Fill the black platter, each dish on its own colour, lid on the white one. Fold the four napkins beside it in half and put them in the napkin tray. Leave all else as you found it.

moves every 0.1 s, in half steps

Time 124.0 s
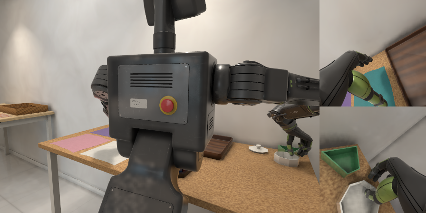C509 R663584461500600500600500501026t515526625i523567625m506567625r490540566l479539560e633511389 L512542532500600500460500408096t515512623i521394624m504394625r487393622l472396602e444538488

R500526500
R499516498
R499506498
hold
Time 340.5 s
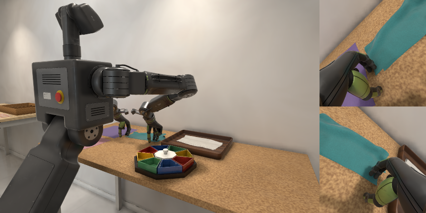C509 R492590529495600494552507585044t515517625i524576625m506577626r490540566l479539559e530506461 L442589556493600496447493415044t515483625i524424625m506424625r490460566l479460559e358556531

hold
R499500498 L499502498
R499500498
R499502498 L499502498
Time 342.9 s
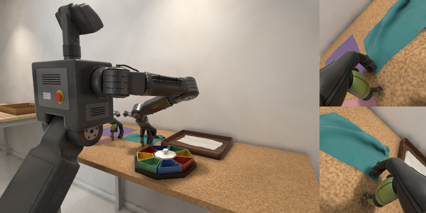C509 R483591514495600495552507585045t515517625i523576626m506578625r490540566l479539559e531509459 L433590541494600496447493415044t515483625i524424625m506424625r490460566l479460559e348558525

Rm500496499 L497500495
Rm500499500 Li500501500
hold
R498500497500500500500i500498500m500501501
R498496497 L501496497500500500500
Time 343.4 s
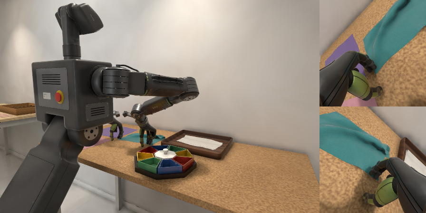C509 R483591514495600495553507585045t515517625i524578626m506575625r490540566l479539559e531509459 L433590540493600496447493415045t515483625i524424625m506424625r490460566l479460559e348558525

R499490498502498499500i500497499 L502490499501500497500
R504484502504500500500 L506484501
R507482507506500499500i501500500 L508482505501500494500i500499500
R510486513506500499500i500501501 L513486506503500493500
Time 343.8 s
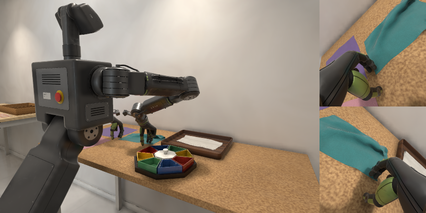C509 R483589514496600498552504585044t515517625i524575625m506576626r490540566l479539559e532508458 L434588541496600497447495415044t515483625i524425625m506424625r490460566l479460559e349558526

R511490517504500500500 L515490509503500493500
R512494519504500500500 L519494512502500492500
R513496518504500500500 L520496513500500493500
R513498518504500500500 L519498512501500494500
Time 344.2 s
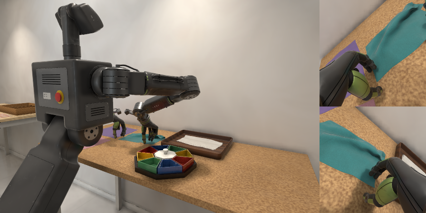C509 R486588519496600501552501585044t515517625i524576626m506576626r490540566l479539559e532507458 L438587544501600498447499415044t515483625i524424625m506424625r490460566l479460559e350558526

R512500519 L518500510503500493500
R508506514503500501500 L514506508501500494500
R505510508503500501500 L509510504500500496500
R502512503 L506510501
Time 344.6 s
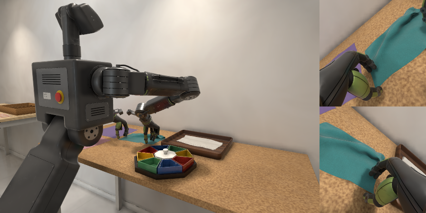C509 R488589522496600503552500585044t515517625i524576626m506576626r490540566l479539559e532508458 L441588546505600498447501415044t515483625i524424625m506424625r490460566l479460559e351559526

R500508500 L502508499
R500504500
hold
hold
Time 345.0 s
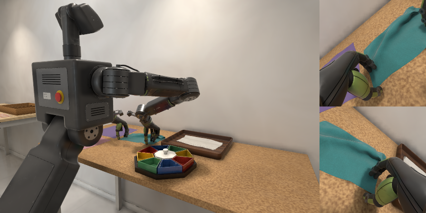C509 R488590523496600503552499585044t515517625i524576626m506576626r490540566l479539559e532509458 L442589546505600498447501415044t515483625i524424625m506424625r490460566l479460559e351559525

hold
R501498497 L502500499
R501500497 L502502499
R499502498 L499502498
R499504498 L499502498
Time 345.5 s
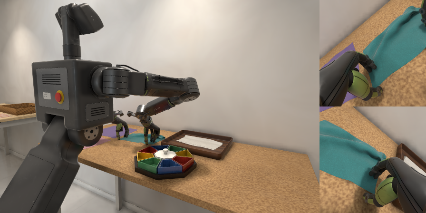C509 R488591522496600503552499585044t515517625i524576626m506576626r490540566l479539559e532510458 L442590546505600498447501415044t515483625i524424625m506424625r490460566l479460559e351559525

R499504498 L499502498
R499504498 L499504498
R499504498 L499504498
Rm500501500 L499504498
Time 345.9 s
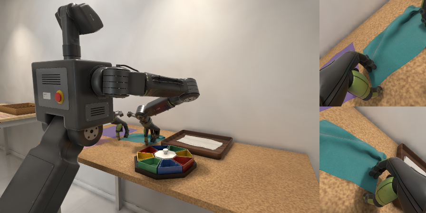C509 R488591523496600504552499585044t515517625i524576626m506576625r490540566l479539559e532510458 L442591546505600499447502415044t515483625i524424625m506424625r490460566l479460559e351559525

hold
Lt500499500
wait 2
Rm500501501 Lt500499499
Rm500502501
Rt500506500i500494500m500496501 L499502498498500501500t500494500i500505500m500504500
Lt500495500
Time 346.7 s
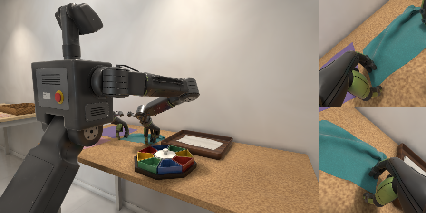C509 R488591523496600503552499585040t515519625i524573626m506575625r490540566l479539559e532510458 L442591546505600498447501415040t515480624i524426625m506425625r490460566l479460559e351559525

Ri500493500m500495500 L501504497i500505500m500504500
Rt500505500i500493500m500494500 L500504496t500496500i500505500m500505500
Rt500505500i500493500 Li500505500
Rt500505500i500493500m500499500 Li500505500
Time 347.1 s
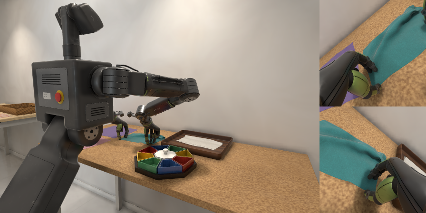C509 R488591523497600504552498585028t515525625i524564626m506573626r490540566l479539559e532510458 L442591546505600499447501415032t515476624i524433625m506426625r490460566l479460559e351560525

Rt500505500i500493500 Lt500496500i500505500m500505500
Rt500505500i500493500 Lt500496500i500505500
R497506495t500506500i500493500 Lt500496500i500505500
Rt500506499i500493499 L497504495t500496500i500506500m500500499
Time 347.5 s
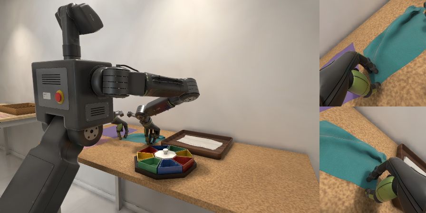C509 R488591523496600504552499585021t515529625i524556626m506574626r490540566l479539559e532510458 L442591546505600499447502415024t515472624i524439626m506427625r490460566l479460559e351560525

R498504497t500507499i500492499 Lt500496500i500506500
Rt500507499i500494499m500499499 Lt500496500i500506500
Ri500495499 Lt500496500i500507500m500499501
Rt500503500 Lt500496500i500502499
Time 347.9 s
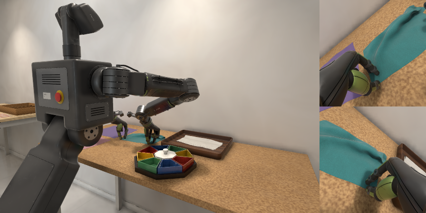C509 R488592523496600503552499585011t515535624i524548625m506574625r490540566l479539559e532510458 L442590546505600498447501415018t515468625i524444627m507426625r490460566l479460559e351559525

Rt500504500m500501500 L499504494t500496500
Rt500504500 Lt500495500
Rt500505500 Lt500495500
Rt500505500 Lt500494500
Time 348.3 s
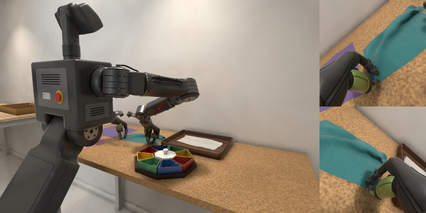C509 R488591522496600503552499585008t515538625i524548625m506575625r490540566l479539559e532510458 L442590546505600498447501415016t515465625i524444625m506425626r490460566l479460559e351559525

Rt500506500 Lt500493499
R502504499t500507499 Lt500497499
Rt500508499 L500502500t502483494i498508498m500509498r500500499l500500499
R502504499t500508499 Lt503473488i497514495m499515496r500500497l500500497
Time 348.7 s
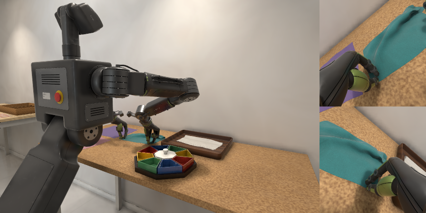C509 R488591522496600503552500585007t515539626i524548625m506575625r490540566l479539559e532510458 L442591546505600498447501415002t516455623i523448625m506429625r490460565l479460559e351559525

Rt501510497i498496499m500498500 L499502498t504467482i496517492m499519493
R503502498t503525490i496490495m500489497r500501498l500500498 L499502498m499512495r500500497l501500498
Rt505538482i494484492m499483495r500500497 Lt506480488i497515493r500500497l501499498
Rt506537480i493482491m499484495r500500497l501500497 L499500498m500507498r500500497l501499498
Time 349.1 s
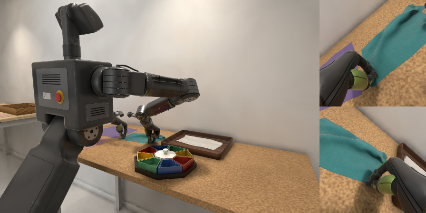C509 R488592522496600503552500585000t513556621i523544623m506565623r490540564l479539558e532510458 L442591546505600498447501415000t510446619i518450623m505438622r490460561l479460555e351560525

Rt507525485m500490497r500500497 L499498498t505510506i505499502m501499503r500500504l500501504
R498496497r500500497l501501498 Lt506509506
Rt507521487r500500497l500500498 Lt505506504i504500501m501501502
Rr500500497l500500498 Lt503502502i501503500m501502501
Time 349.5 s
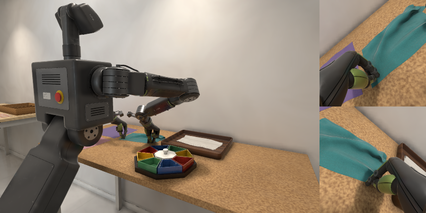C509 R488592522496600503552499585000t513558620i523544624m506565623r490540560l479540555e532510458 L442591546505600498447501415000t512452623i524449625m506438624r490460566l479461560e351560525

Rl500500498 Li500504499m500503501
Rr500501497l500501498 L500500496i500504499m500504501
R499492498l500501498 L500496496m500504501
R499488498 L500494496t503508501i500494501m500501500
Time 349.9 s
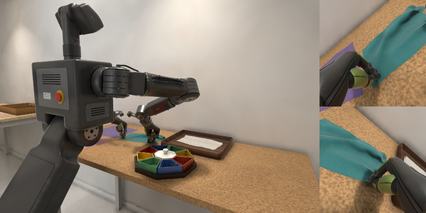C509 R488591522496600503552499585000t513558620i523544624m506565623r490541557l479541552e532510458 L442590546505600498447501415000t513453624i524452625m506441626r490460566l479461560e351559525

R499486498r500501499l500501499 L500490496t502525501i500478501m500487499
R499486498 L501488497t502533501i501472501m500475499
R500486500r499501499l500501499 Lt501528500i501475500m500479500
R501486497r499501499 Li499485499
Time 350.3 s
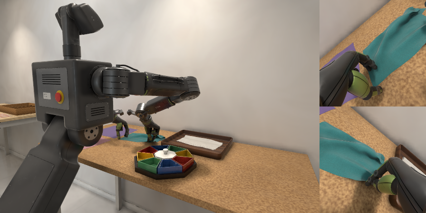C509 R488588523496600503552499585000t513558620i523544624m506565623r490542556l478542551e532508458 L442589546505600498447501415050t515485625i525422626m506418625r490460566l479461560e352559525

R501486497r500502499 Lt500506499m500498500
R499486498
R499486498r500501500
R499486498
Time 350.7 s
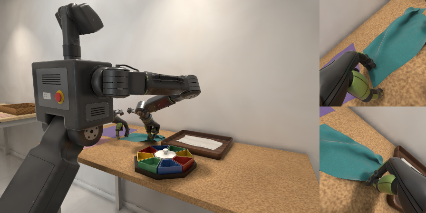C509 R488586522496600503552499585000t513558620i523544624m506565623r490543556l478542551e533507457 L442589546505600498447500415056t515488624i524418625m506417625r490460566l479461560e352559525

R499486498
R499488498
hold
hold
R499498498 L500498500
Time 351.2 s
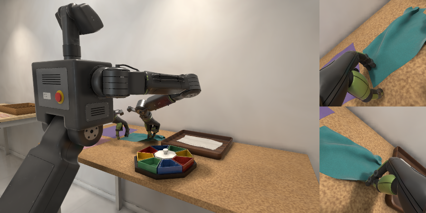C509 R488584522496600503552499585000t513558620i523544624m506565623r490543556l478542551e533506457 L442589546505600498447500415056t515488624i524418625m506418625r490460566l479461560e352559525

L500500507502500499500
L502500511503500498500
L500500507
hold
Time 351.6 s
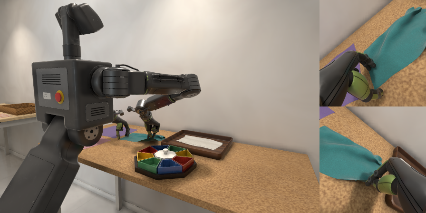C509 R488584522496600503552499585000t513558620i523544624m506565623r490543556l478542551e533506457 L442589548505600499447502415056t515488624i524418625m506418625r490460566l479461560e351559525

hold
hold
L500500500
L500502500
L501504497
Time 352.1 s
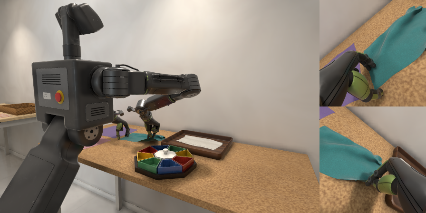C509 R488584522496600503552499585000t513558620i523545624m506565623r490543556l478542551e533506457 L442590548505600499447502415056t515488624i524418625m506418625r490460566l479461560e351559525

L501504497
L501504497
L499504498
L499506498
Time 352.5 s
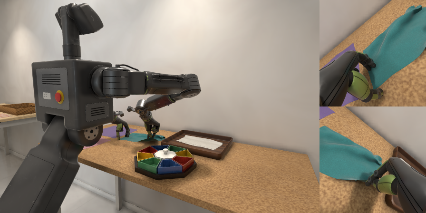C509 R488584522496600503552499585000t513558620i523544624m506565623r490543556l478542551e533506457 L442591548506600499447502415056t515489624i524418625m506418625r490460566l479461560e351559525

hold
L499506498500500500500
hold
hold
Lm500499500
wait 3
Lt500494500i500505500m500504500
L498504497
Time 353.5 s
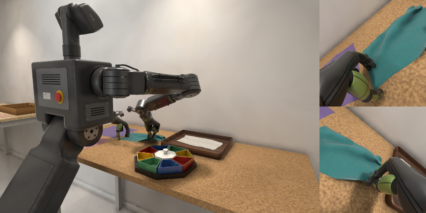C509 R488584522496600503552499585000t513558620i523545624m506565623r490543556l478542551e533506457 L442591548506600499447502415055t515489624i524419625m506419625r490460566l479461560e351559525

Li500505500m500505500
Li500505500m500505500
Li500505500m500505500
Lt501499500i500505500m500505500
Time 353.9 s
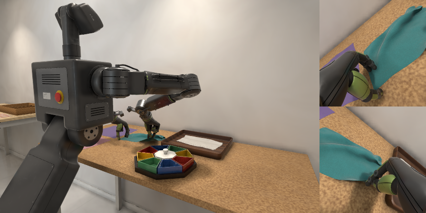C509 R488584522496600503552499585000t513558620i523545624m506565623r490543556l478542551e533506457 L442591548506600499447502415049t514488624i524426625m506423625r490460566l479461560e351559525

Li500505500
Li500505500m500505500
Li500505500m500505500
Li500505500m500505500
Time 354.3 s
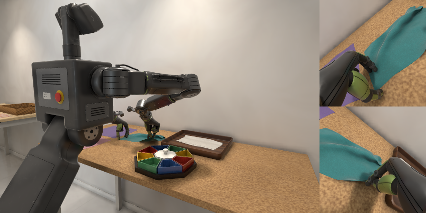C509 R488584522496600503552499585000t513558620i523544624m506565623r490543556l478542551e533506457 L443591548506600500447503415046t515489624i524432625m506425625r490460566l479461560e351559525

Li500505500m500505500
L498506497i500506500m500501500
Li500506500
Lt500499500i500506500
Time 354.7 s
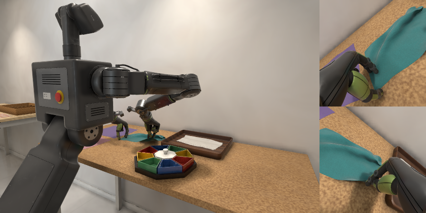C509 R488584522496600503552499585000t513558620i523544624m506565623r490543556l478542551e533506457 L443591548506600500447503415041t515488624i524439626m506426626r490460566l479461560e351559525

Li500506500
Li500506500
Li500506500
Li500506499
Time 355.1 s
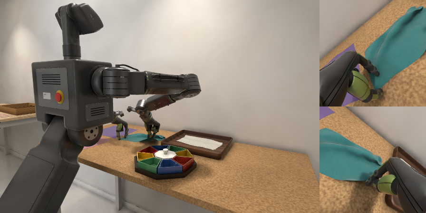C509 R488584522496600503552499585000t513558620i523544624m506565623r490543556l478542551e533506457 L443591548506600500447503415037t515488624i524446626m506426625r490460566l479461560e351559525

L498504497i500507499
Lt501490499i499504498m500504499
Lt502475496i497508496m500511497r500500498l500500498
L498506497t503463491i495512494m499517495r500500497
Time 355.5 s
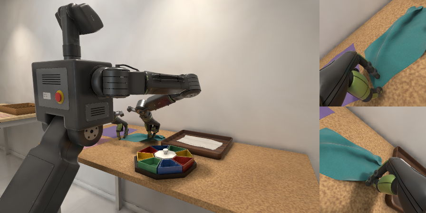C509 R488584522496600503552499585000t513558620i523545624m506565623r490543556l478542551e533506457 L443591548506600499447503415023t515480623i523454623m506429624r490460566l479461559e351559525

L498504497t503465489i495514494m499517494r500500497l501500497
Lt502476491m499513496r500500497
L499502498t504480492m500509498r500500497l501499497
Lt505481492i495511494m500508499r500500497
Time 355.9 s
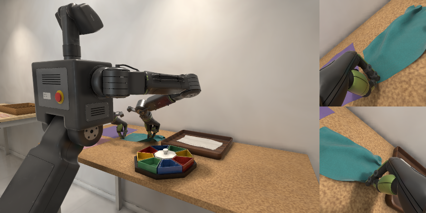C509 R488584522496600503552499585000t513558620i523545624m506565623r490543556l478542551e533506457 L443591548506600499447503415000t513459620i522458623m505445620r490460562l479461556e351560525

L499504498t506480492m500508498r500500497l500500498
Lt506479491m500509497r500500497l500500498
Lt506478490m500510496l500500498
Lr500499498l500499498
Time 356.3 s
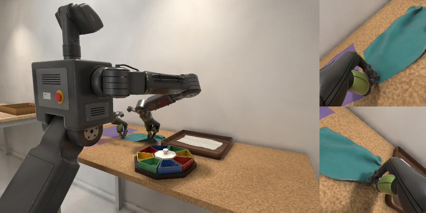C509 R488584522496600503552499585000t513558620i523544624m506565623r490543556l478542551e533506457 L443591548506600500447503415000t512459620i522458623m506446622r491460558l479460553e351560525

hold
Lm498511495r499499499l500499499
Lt507478489r499499499l500499499
Lm499510496
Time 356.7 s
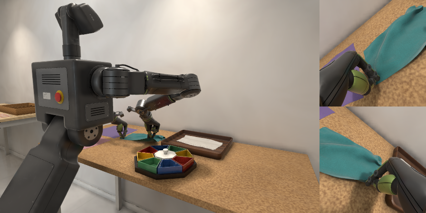C509 R488584522496600503552499585000t513558620i523544624m506565623r490543556l478542551e533506457 L443591548506600500447503415000t512456620i522458623m505447621r490459557l478459551e351560525

Lr500498499
hold
Lm500510495
hold
L501498497500500500500
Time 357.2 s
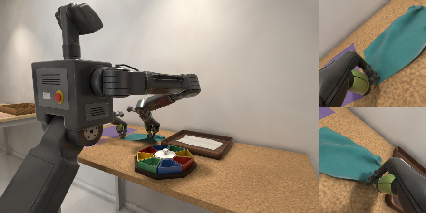C509 R488584522496600503552499585000t513558620i523545624m506565623r490543556l478542551e533506457 L442591548506600500447503415000t513456620i522458623m506447622r490457556l478459551e351560525

hold
L502498496
L502494496
L502488499499500498500
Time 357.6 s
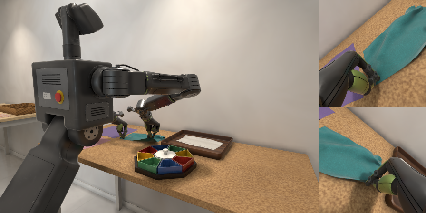C509 R488584522496600503552499585000t513558620i523545624m506565623r490543556l478542551e533506457 L443591548506600500447503415000t513456620i522458623m506447622r490457556l478459551e351560525

L503482501
L503480501
L502480499
L500480500
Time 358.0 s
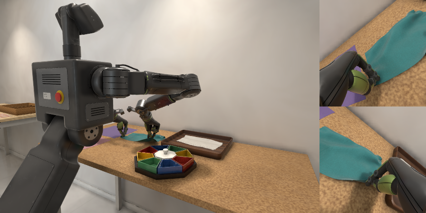C509 R488584522496600503552499585000t513558620i523545624m506565623r490543556l478542551e533506457 L443587548507600499447503415000t513456620i522458623m506447622r490457556l478459551e352559526

L501482502
L503484501
L502488499
L500490500
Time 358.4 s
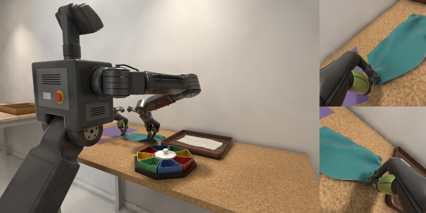C509 R488584522496600503552499585000t513558620i523544624m506565623r490543556l478542551e533506457 L444585548507600499447503415000t513456620i522458623m506447622r490457556l478459551e353558527

hold
hold
hold
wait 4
R500486500 L501486502
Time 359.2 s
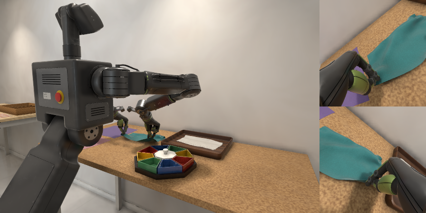C509 R488584522496600503552499585000t513558620i523544624m506565623r490543556l478542551e533506457 L444584549507600499447503415000t513456620i522458623m506447622r490457556l478459551e353558527

R503472501502500499500 L503472505502498499500
R505458504503500498500 L505458508502500496500
R505450504505500497500 L505450511502500496500
R506442506505500497500 L505442516503500498500
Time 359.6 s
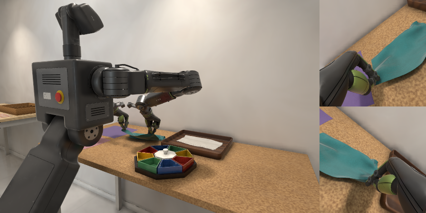C509 R489576523497600505552497585000t513558620i523544624m506565623r490543556l478542551e534501456 L445576551508600501448505415000t513456620i522458623m506447622r490457556l478459551e355556530

R506438506505500497500 L507440515503500498500
R508436505508500497500 L507438515505500497500
R506438506506500499500 L507438515505500497500
R506438506505500497500 L507438512505500497500
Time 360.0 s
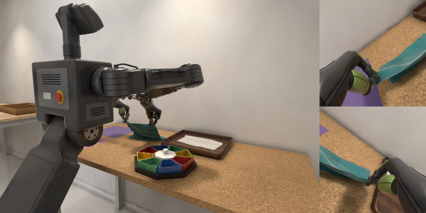C509 R491563525499600510552492585000t513558620i523544624m506565623r490543556l478542551e535494453 L446563555510599504448509415000t513456620i522458623m506447622r490457556l478459551e360553534

R506438506505500497500 L507438512e521472527
R506438506505500497500 L506436513505500497500
R507438507505500497500 L505436511505500497500
R505438508505500497500 L505436508505500497500
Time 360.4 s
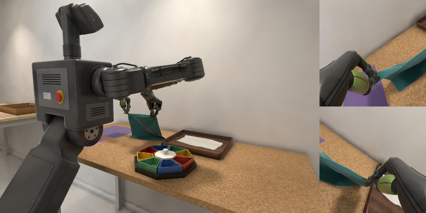C509 R492552527501599513552488585000t513558620i523544624m506565623r490543556l478542551e535488451 L448552557512599506448512415000t513456620i522458623m506447622r490457556l478459551e364547539

R505438508505500497500e496464490 L506436510505500497500
R507438507505500497500 L505438508505500497500
R507438507505500497500 L504438510505500497500
R504438507505500497500 L504436510505500497500
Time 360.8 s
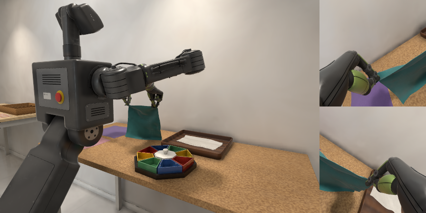C509 R494537530503598517552483584000t513558620i523544624m506565623r490543556l478542551e534481448 L449537560515598510448517416000t513456620i522458623m507447622r490457556l478459551e370541543

R504438507505500497500 L505436508505500497500
R507438507505500497500 L505436508505500497500
R507438507505500497500 L505438508505500497500e513454520
R504444507505500497500 L504444507505500497500e499446522
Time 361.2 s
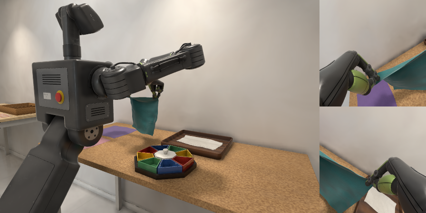C509 R495524532506598521551479583000t513558620i523544624m506565623r490543556l478542551e533475446 L451524562517598514449521417000t513456620i522458623m507447622r490457556l478459551e374533547

R503452505 L501450506505500497500e495444519
R500462504503500498500 L501462506e491458515
R501472502 L502472503502500499500e496470509
R500482500 L500482500502500499500
